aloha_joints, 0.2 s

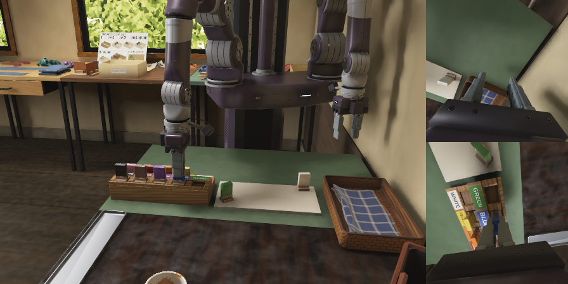R joints 36 35 22 113 0 9 74, 321 -382 94, 1 0 -100, 94 -35 1, 12. L joints -8 -1 48 123 0 10 5, 276 160 147, 0 0 -100, 5 100 0, 50. Torso joints 670. Base. Camera 1214 -479 525, -91 20 -36, 21 98 0
[-0.132, -0.014, 0.846, 2.142, -0.007, 0.170, 0.089, 0.53, 0.635, 0.607, 0.386, 1.981, -0.003, 0.161, 1.294, 0.13, 0.670, 0.000, 0.000, 0.000]

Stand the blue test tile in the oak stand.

[-0.132, -0.014, 0.846, 2.142, -0.008, 0.171, 0.090, 0.53, 0.635, 0.611, 0.388, 1.979, -0.002, 0.156, 1.294, 0.09, 0.670, 0.000, 0.000, 0.000]
